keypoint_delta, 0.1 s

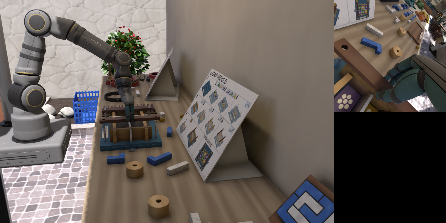R -138 377 1051, 1 100 7, 19 7 -98, 19, tips 13 21 106, 18 52 105, 4 52 105. Base. Camera 490, 0 32 95, 100 0 0

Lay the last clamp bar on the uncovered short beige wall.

R499506500504501485498499513t500519495i499491497m500490495 B500500500
